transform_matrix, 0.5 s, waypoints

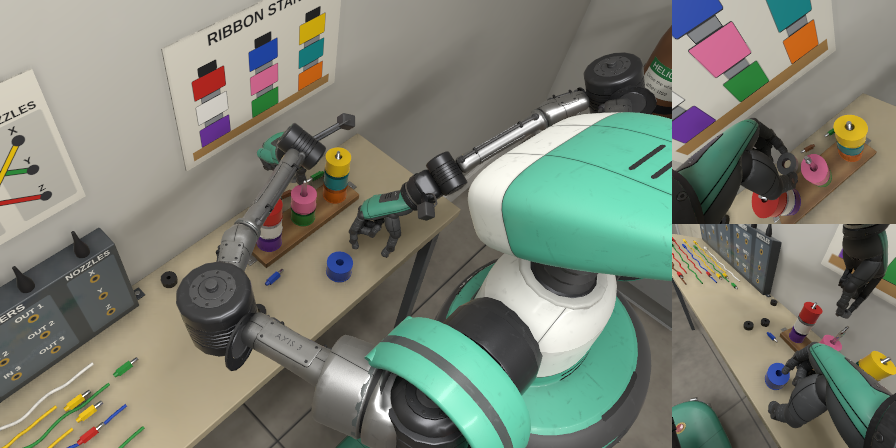R 344 -91 112, -15 27 -95, 88 48 -1, 29, tips 15 17 124, 15 77 126, 6 43 74, -10 40 66, -21 39 60. L 546 -67 189, -4 -18 -98, -98 20 0, 18, tips 15 -24 124, 15 -69 125, 7 -45 64, -10 -42 58, -22 -42 52. Base. Camera -37 485 1081, 39 -46 -80, -71 -70 7
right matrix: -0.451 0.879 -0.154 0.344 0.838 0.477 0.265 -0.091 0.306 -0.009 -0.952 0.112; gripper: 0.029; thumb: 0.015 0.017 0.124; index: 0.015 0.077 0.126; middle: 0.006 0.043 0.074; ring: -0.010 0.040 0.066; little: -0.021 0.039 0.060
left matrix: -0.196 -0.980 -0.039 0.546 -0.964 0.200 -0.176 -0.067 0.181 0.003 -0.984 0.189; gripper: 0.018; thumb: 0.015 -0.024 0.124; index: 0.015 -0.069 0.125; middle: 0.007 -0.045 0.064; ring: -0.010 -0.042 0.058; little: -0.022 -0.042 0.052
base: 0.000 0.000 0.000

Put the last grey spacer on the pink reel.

right matrix: -0.451 0.879 -0.154 0.344 0.838 0.477 0.265 -0.092 0.306 -0.009 -0.952 0.111; middle: 0.006 0.043 0.075
left matrix: -0.197 -0.980 -0.039 0.542 -0.964 0.201 -0.176 -0.096 0.180 0.003 -0.984 0.166; gripper: 0.002; thumb: 0.016 -0.031 0.123; index: 0.016 -0.062 0.123
